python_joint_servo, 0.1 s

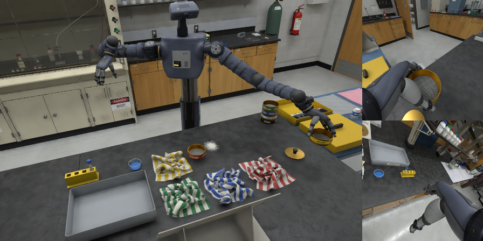R joints 78 83 -52 128 -107 92 -124, 441 -369 402, 0 0 -100, 96 -27 0, 96, tips 15 -12 123, 21 106 124, 4 106 125, -13 107 122, -28 104 102. L joints 27 55 6 53 17 -56 83, 528 800 189, 54 8 -84, 14 -99 -1, 96, tips 15 12 123, 21 -104 125, 4 -103 125, -13 -100 122, -28 -98 106. Torso joints 867. Base. Camera 1608 365 899, -82 -22 -52, -22 97 -5
right.servo_j([1.366, 1.457, -0.907, 2.228, -1.859, 1.605, -2.166])
right.gripper.move(0.096)
right.move_thumb(0.015, -0.012, 0.123)
right.move_index(0.021, 0.106, 0.124)
right.move_middle(0.004, 0.106, 0.125)
right.move_ring(-0.013, 0.107, 0.122)
right.move_little(-0.028, 0.104, 0.102)
left.servo_j([0.476, 0.963, 0.113, 0.926, 0.290, -0.970, 1.448])
left.gripper.move(0.096)
left.move_thumb(0.015, 0.012, 0.123)
left.move_index(0.021, -0.104, 0.125)
left.move_middle(0.004, -0.103, 0.125)
left.move_ring(-0.013, -0.100, 0.122)
left.move_little(-0.028, -0.098, 0.106)
torso.move(0.867)
base.move(0.000, 0.000, 0.000)

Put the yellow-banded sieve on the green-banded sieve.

right.servo_j([1.365, 1.458, -0.907, 2.227, -1.859, 1.603, -2.168])
left.servo_j([0.205, 1.005, 0.263, 1.167, 0.379, -1.037, 1.476])
left.gripper.move(0.086)
left.move_thumb(0.014, -0.025, 0.127)
left.move_index(0.019, -0.082, 0.129)
left.move_middle(0.006, -0.088, 0.125)
left.move_ring(-0.012, -0.093, 0.122)
